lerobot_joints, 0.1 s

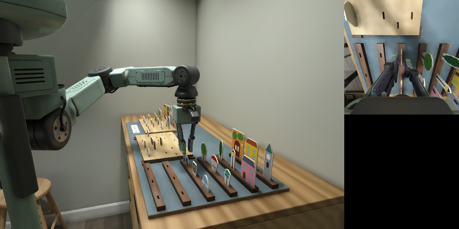R joints -26 105 81 117 73 91 42, 572 -239 89, 0 0 -100, 71 -70 0, 16. Torso joints 619. Base. Camera -54 -545 369, 84 49 -23, 50 -87 -1
{"j1.pos": -26.1, "j2.pos": 104.8, "j3.pos": 80.5, "j4.pos": 116.8, "j5.pos": 72.5, "j6.pos": 91.5, "j7.pos": 42.4, "grip.pos": 13, "t1.pos": 618.7, "forward.pos": 0.0, "left.pos": 0.0, "turn_left.pos": 0.0}

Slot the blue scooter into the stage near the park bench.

{"j1.pos": -26.1, "j2.pos": 104.6, "j3.pos": 80.7, "j4.pos": 117.0, "j5.pos": 72.7, "j6.pos": 91.3, "j7.pos": 42.4, "grip.pos": 13, "t1.pos": 618.7, "forward.pos": 0.0, "left.pos": 0.0, "turn_left.pos": 0.0}
